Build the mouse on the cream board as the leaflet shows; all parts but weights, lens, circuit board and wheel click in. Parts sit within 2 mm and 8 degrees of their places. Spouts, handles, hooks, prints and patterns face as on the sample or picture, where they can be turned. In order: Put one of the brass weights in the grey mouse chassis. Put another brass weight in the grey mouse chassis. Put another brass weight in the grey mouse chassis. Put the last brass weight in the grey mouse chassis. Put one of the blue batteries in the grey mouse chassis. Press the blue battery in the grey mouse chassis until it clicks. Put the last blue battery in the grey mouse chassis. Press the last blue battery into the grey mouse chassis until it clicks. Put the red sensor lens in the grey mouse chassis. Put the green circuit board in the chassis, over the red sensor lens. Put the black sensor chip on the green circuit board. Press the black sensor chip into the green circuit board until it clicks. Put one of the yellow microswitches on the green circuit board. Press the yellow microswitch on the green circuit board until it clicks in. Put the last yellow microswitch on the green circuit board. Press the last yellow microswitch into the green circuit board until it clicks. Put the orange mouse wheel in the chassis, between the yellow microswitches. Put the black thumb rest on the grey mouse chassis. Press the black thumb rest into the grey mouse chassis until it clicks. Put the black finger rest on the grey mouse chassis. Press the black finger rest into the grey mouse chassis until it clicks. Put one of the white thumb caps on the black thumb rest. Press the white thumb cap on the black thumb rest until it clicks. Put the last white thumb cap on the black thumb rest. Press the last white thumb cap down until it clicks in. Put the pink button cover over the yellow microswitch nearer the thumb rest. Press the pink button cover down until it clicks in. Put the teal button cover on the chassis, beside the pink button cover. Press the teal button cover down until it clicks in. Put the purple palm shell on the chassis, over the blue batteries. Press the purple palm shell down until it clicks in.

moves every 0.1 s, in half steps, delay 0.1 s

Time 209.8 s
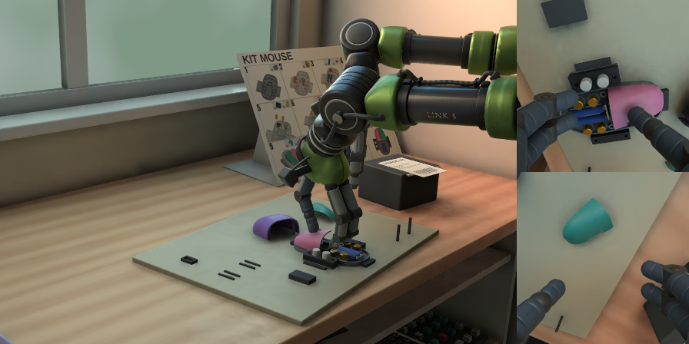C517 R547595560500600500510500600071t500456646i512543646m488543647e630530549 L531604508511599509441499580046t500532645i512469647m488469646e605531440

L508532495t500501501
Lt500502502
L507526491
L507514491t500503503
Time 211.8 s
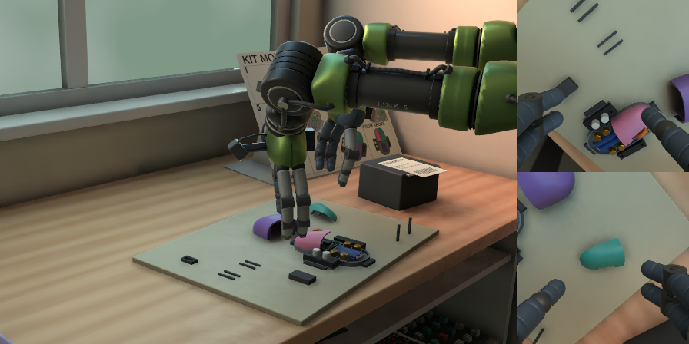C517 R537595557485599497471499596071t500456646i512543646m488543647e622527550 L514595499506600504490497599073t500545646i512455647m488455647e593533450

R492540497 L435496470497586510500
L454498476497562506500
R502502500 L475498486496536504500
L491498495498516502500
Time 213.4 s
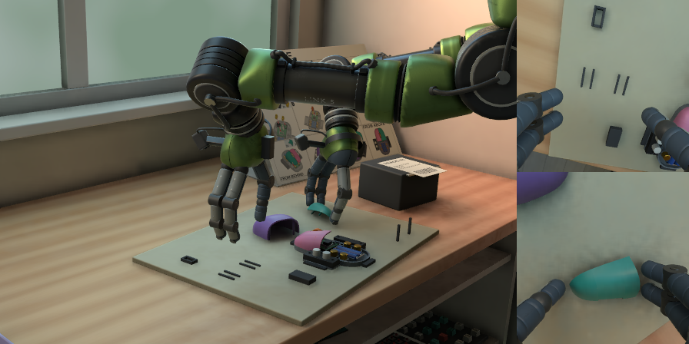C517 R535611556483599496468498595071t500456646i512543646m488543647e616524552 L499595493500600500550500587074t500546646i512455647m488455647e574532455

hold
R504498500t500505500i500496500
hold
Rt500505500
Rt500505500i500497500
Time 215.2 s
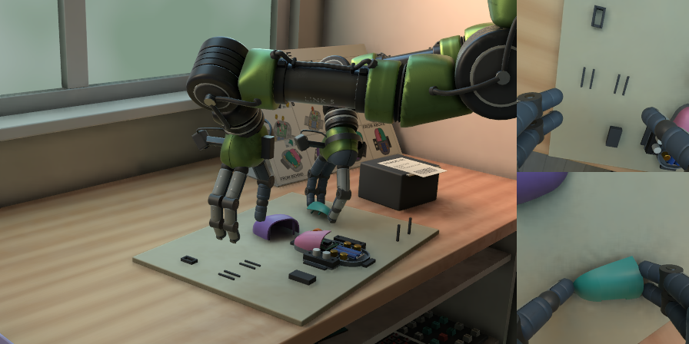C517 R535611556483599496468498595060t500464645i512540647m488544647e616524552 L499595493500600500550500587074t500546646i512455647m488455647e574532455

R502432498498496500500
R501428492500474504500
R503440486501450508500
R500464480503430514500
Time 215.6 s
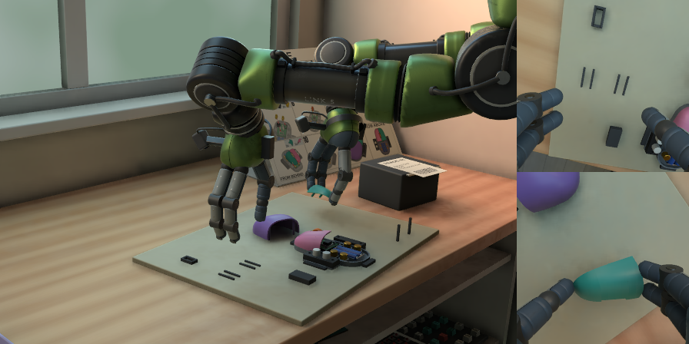C517 R535601556483598495464499593060t500464645i512540647m488544647e619526551 L499595493500600500550500587074t500546646i512455647m488455647e574532455

R500484478506422520500
R500496476508420523500
R502500474508418525500
R502498474508418525500
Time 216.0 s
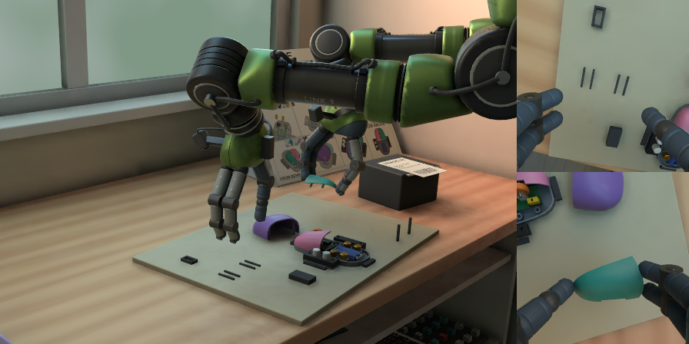C517 R534597552476596489428490569060t500464645i512540647m488544647e618525549 L499595493500600500550500587074t500546646i512455647m488455647e574532455

R502498474510418521500
R500498476510418519500 L502498500
R498500476510418517500
R498500476509418513500
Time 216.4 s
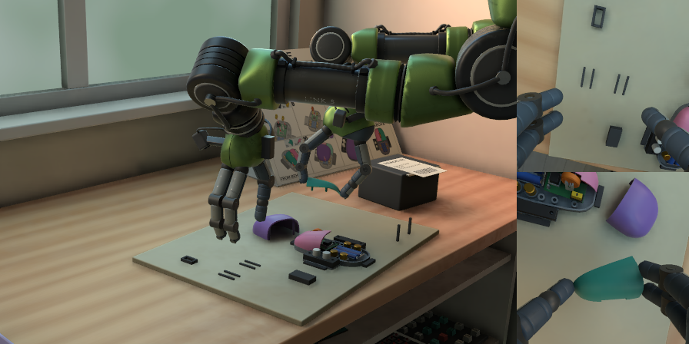C517 R534597547470593480406476525060t500464645i512540647m488544647e618526547 L500595493500600500550500587074t500546646i512455647m488455647e574532455

R498498476509418511500
R498498476507418509500
R500498476505418508500
R500498476503418512500
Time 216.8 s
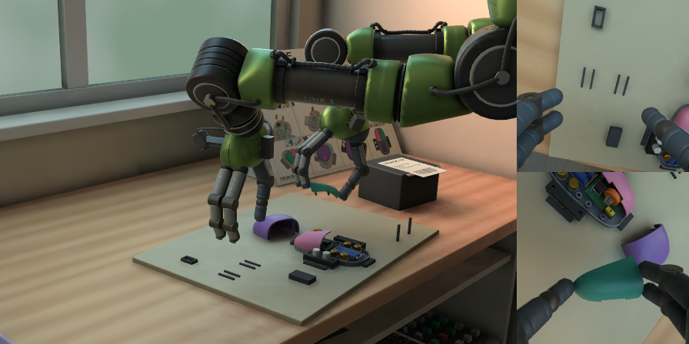C517 R533597543475592471408468476060t500464645i512540647m488544647e616525545 L499595493500600500550500587074t500546646i512455647m488455647e574532455

R498498476502418518500
R500500476500420526500
R500500476501420530500
R502500476501422534500
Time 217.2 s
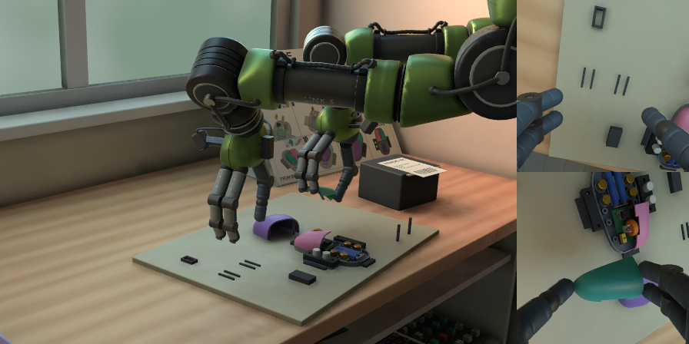C517 R533597539483591462434461436060t500464645i512540647m488544647e616525543 L499595492500600500550500587074t500546646i512455647m488455647e574532455

R500498476502422538500
R500500476500424540500
R500498476500424542500
R500500476500426542500
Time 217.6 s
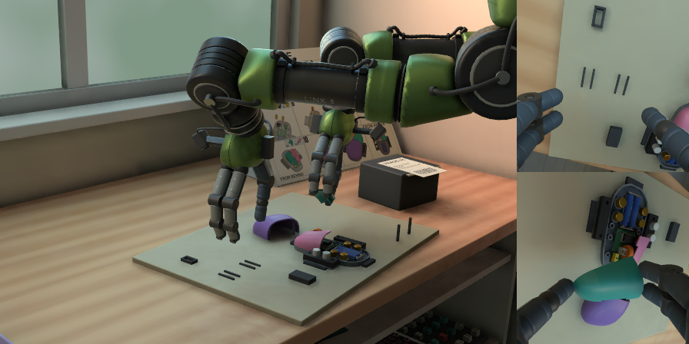C517 R532597534484587454480452415060t500464645i512540647m488544647e624528541 L499595492500600500550500587074t500546646i512455647m488455647e574532455

R500500476500428544500
R500500476500428546500
R500498476501428548500
R500500476501430550500
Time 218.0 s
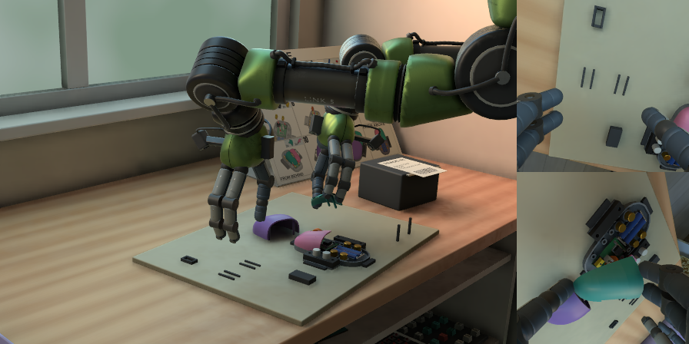C517 R532597530484583447532453418060t500464645i512540647m488544647e632531541 L499595493500600500550500587074t500546646i512455647m488455647e574532455

R500502476499432550500
R500512478499436548500
R500524482500444544500
R501540488501464532500
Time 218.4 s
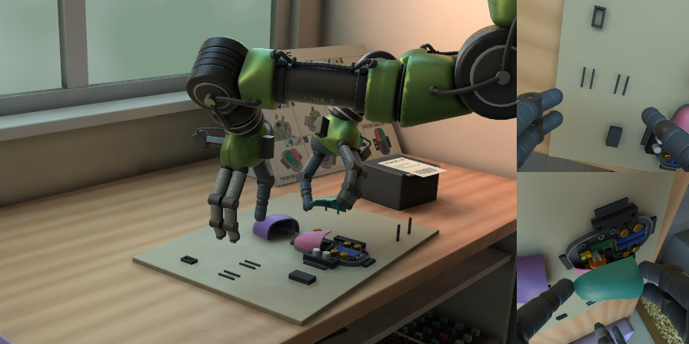C517 R531597525485578439574469441060t500464645i512540647m488544647e638532541 L499595493500600500550500587074t500546646i512455647m488455647e574532455

R502550496
R502540500501494506500
hold
hold
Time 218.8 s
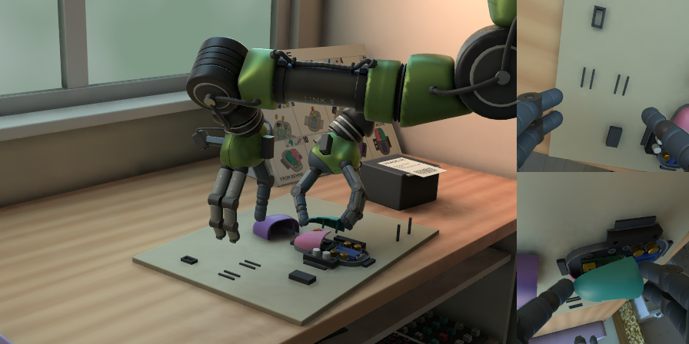C517 R531605523484576437586480454061t500464645i512540647m488544647e637532542 L499595493500600500550500587074t500546646i512455647m488455647e574532455

hold
hold
R500502498502502498500
R496506496504502498500
R494508497504502498500
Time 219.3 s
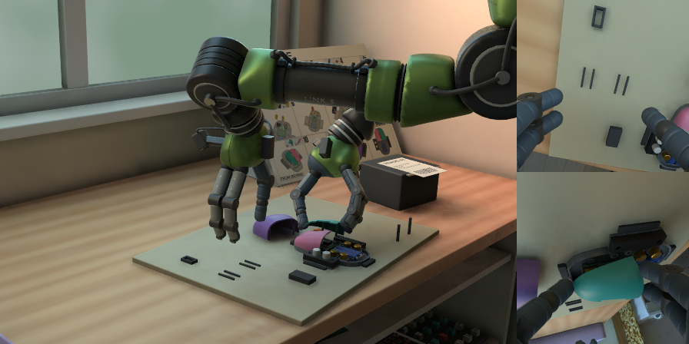C517 R531606523484576437587480454061t500464645i512540647m488544647e637532542 L499595493500600500550500587074t500546646i512455647m488455647e574532455

R498510498
R502512500
R502510502
R502506502
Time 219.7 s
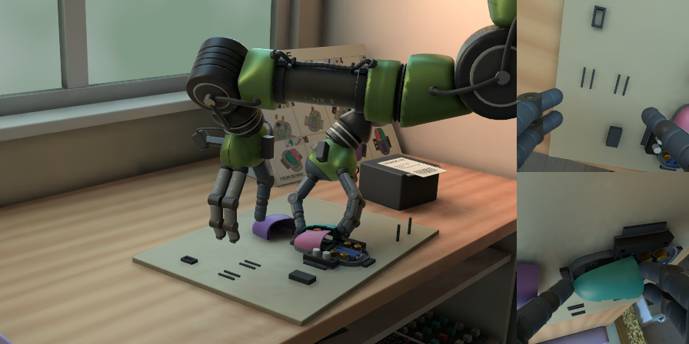C517 R530608523485577438586480453061t500465645i512540647m488544647e635531542 L499595493500600500550500587074t500546646i512455647m488455647e574532455

Ri500496500
R502502500
hold
hold
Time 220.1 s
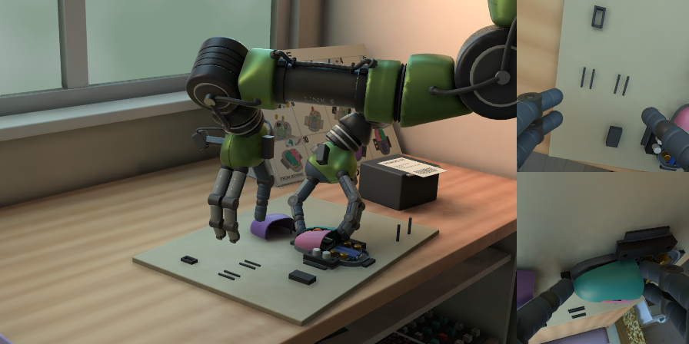C517 R530609523484577439586480453061t500465645i512541647m488544647e635531542 L499595493500600500550500587074t500546646i512455647m488455647e574532455

Rt500495500i500499500
Ri500501500
Ri500503500
Rt500495500i500504500
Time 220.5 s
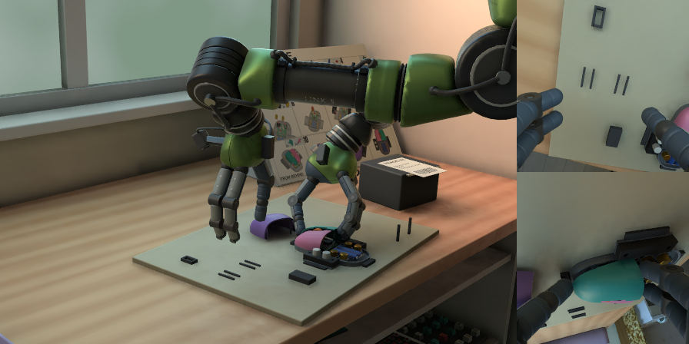C517 R530609523484577439586480453062t500463645i512541647m488544647e635531542 L499595493500600500550500587074t500546646i512455647m488455647e574532455

Rt500495500i500502500
Ri500499500
Rt500495500i500499500
Rt500495500
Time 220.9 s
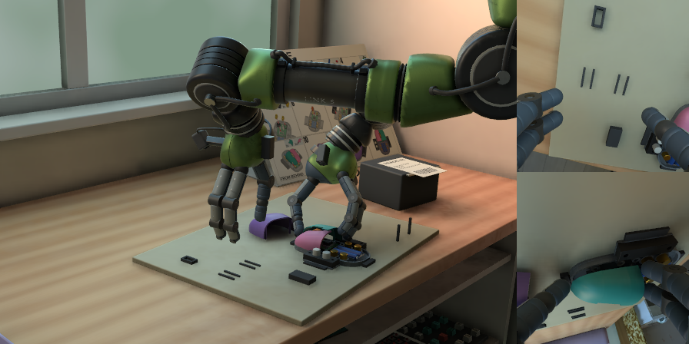C517 R530609523484577439586480453067t500459645i512543647m488544647e635531542 L499595493500600500550500587074t500546646i512455647m488455647e574532455

Rt500495500
hold
hold
Rt500501500
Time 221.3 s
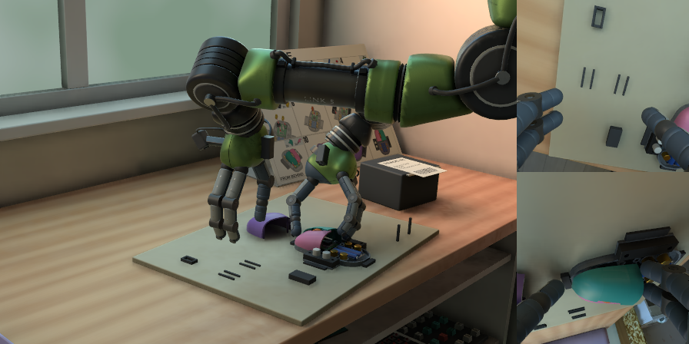C517 R530609523484577439586480453072t500455645i512543647m488544647e635531542 L499595493500600500550500587074t500546646i512455647m488455647e574532455

R502498500
R502496500
R502490500
R502480500502500500500
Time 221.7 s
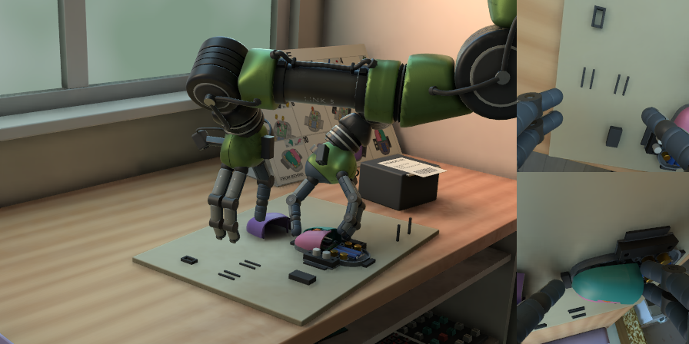C517 R530608523484577438586480453071t500456645i512543647m488544647e635531542 L499595493500600500550500587074t500546646i512455647m488455647e574532455

R506462497506500497500
R509450491516500497500
R522456480539498488500
R531472469563498484500
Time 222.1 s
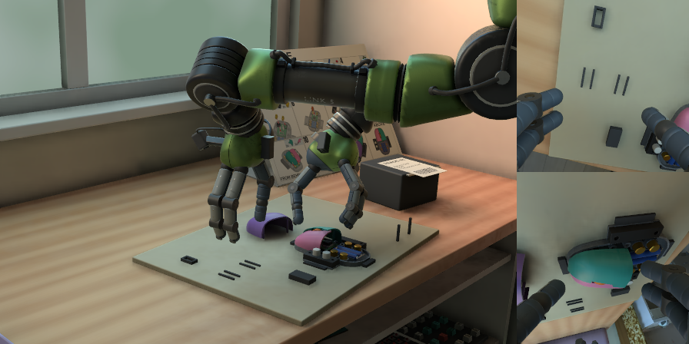C517 R531602522486581443586481452071t500456645i512543647m488544647e637532541 L499595493500600500550500587074t500546646i512455647m488455647e574532455

R537484464577500481500
R537492464581500480500
R531498471567502486500
R528504475547500490500
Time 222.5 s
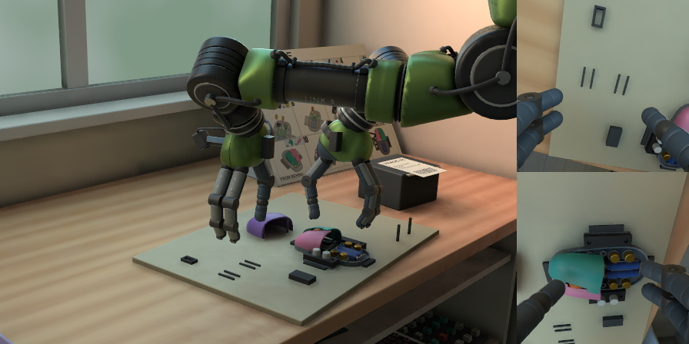C517 R538600517497599484584494447070t500456645i512543647m488544647e638532537 L499595492500600500550500587074t500546646i512455647m488455647e574532455

R519504486526500494500
R512502495512500497500
R504500500
hold
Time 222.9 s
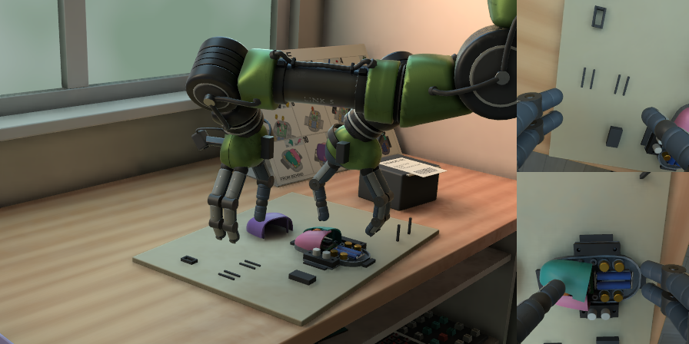C517 R540601515500600500584500446070t500456645i512543647m488544647e636531534 L499595493500600500550500587074t500546646i512455647m488455647e574532455

hold
R497498506486506505500t500499501i500501500
R489496513471512511500
R484498524451522517500
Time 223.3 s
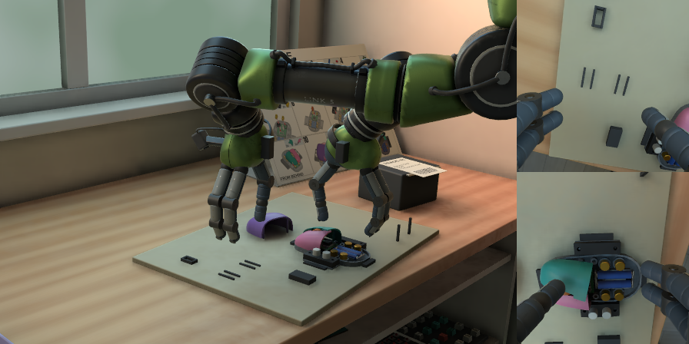C517 R540601515499600496583499444071t500455645i512543647m488544647e636531534 L499595492500600500550500587074t500546646i512455647m488455647e574532455

R481500528437528518500
R477500530429530519500
R477502528431528517500
R476506524445522513500
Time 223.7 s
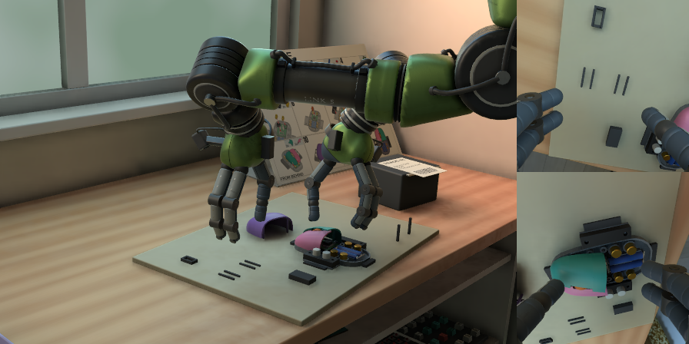C517 R535601519486591461574484435072t500455646i512544647m488544647e641532538 L499595493500600500550500587074t500546646i512455647m488455647e574532455

R480510520463516508500
R487508513
R495504507
hold
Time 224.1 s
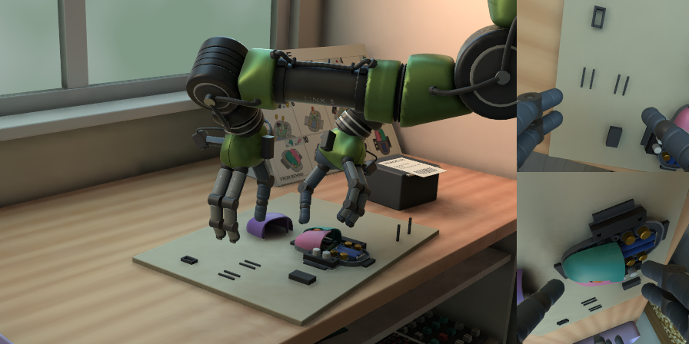C517 R532602522478580444569473433072t500455646i512544647m488544647e640532540 L499595493500600500550500587074t500546646i512455647m488455647e574532455

R502498500500500502500
hold
hold
R502510500
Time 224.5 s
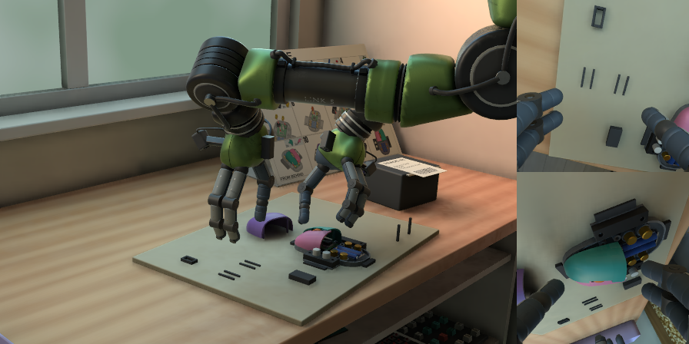C517 R532602522477580444569473433072t500455646i512544647m488544647e640532540 L499595493500600500550500587074t500546646i512455647m488455647e574532455

R502520500
R502524500
R502520500
R502516500
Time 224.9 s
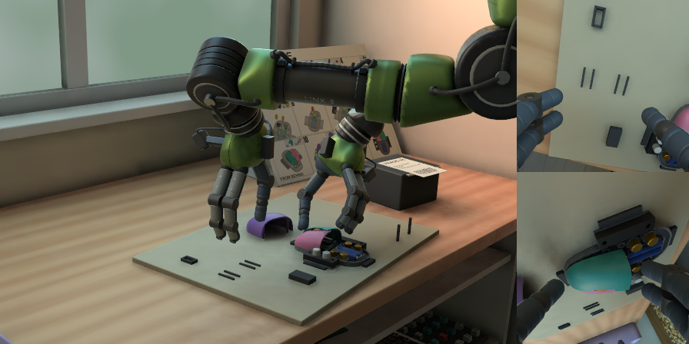C517 R532606522477580444569473433072t500455646i512544647m488544647e640532540 L499595493500600500550500587074t500546646i512455647m488455647e574532455

R504512500
R504508500
hold
hold
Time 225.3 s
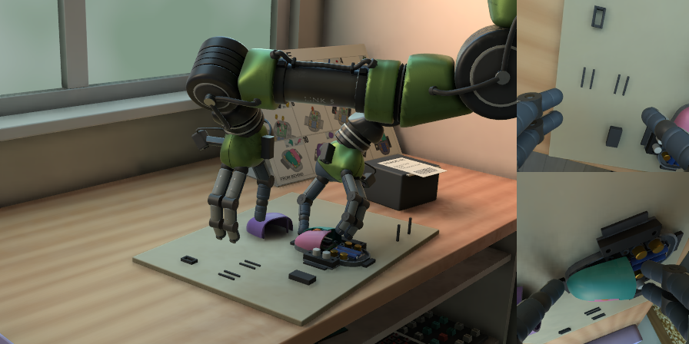C517 R532608522477580444569473433072t500455646i512544647m488544647e639532540 L499595493500600500550500587074t500546646i512455647m488455647e574532455

hold
Rt500505500i500496500
hold
Rt500505500
Rt500503500i500496500
Ri500496500
